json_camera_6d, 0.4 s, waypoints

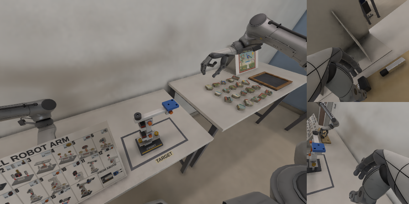R 308 -157 604, -23 82 53, -93 -34 12, 38, tips 14 23 134, 25 78 135, 7 77 136, -11 43 72. L -501 257 568, 1 77 64, -46 -56 69, 43, tips 14 -21 135, 25 -80 136, 7 -80 136, -11 -44 71. Base. Camera 632, 0 -75 -66
{"right": {"position": [0.308, -0.157, 0.604], "rotation": [-0.276, 0.464, -0.842, -0.933, -0.340, 0.119], "gripper": 0.038, "thumb": [0.014, 0.023, 0.134], "index": [0.025, 0.078, 0.135], "middle": [0.007, 0.077, 0.136], "ring": [-0.011, 0.043, 0.072]}, "left": {"position": [-0.501, 0.257, 0.568], "rotation": [-0.890, 0.302, -0.343, -0.457, -0.563, 0.689], "gripper": 0.043, "thumb": [0.014, -0.021, 0.135], "index": [0.025, -0.080, 0.136], "middle": [0.007, -0.080, 0.136], "ring": [-0.011, -0.044, 0.071]}, "base": [0.000, 0.000, 0.000]}

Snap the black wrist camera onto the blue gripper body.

{"right": {"position": [0.307, -0.157, 0.603], "rotation": [-0.276, 0.463, -0.842, -0.933, -0.340, 0.119], "gripper": 0.038, "thumb": [0.014, 0.023, 0.134], "index": [0.025, 0.078, 0.135], "middle": [0.007, 0.078, 0.136], "ring": [-0.011, 0.043, 0.071]}, "left": {"position": [-0.501, 0.271, 0.581], "rotation": [-0.890, 0.302, -0.342, -0.456, -0.567, 0.687], "gripper": 0.030, "thumb": [0.015, -0.029, 0.135], "index": [0.025, -0.074, 0.136], "middle": [0.007, -0.074, 0.136], "ring": [-0.011, -0.044, 0.071]}, "base": [0.000, 0.000, 0.000]}
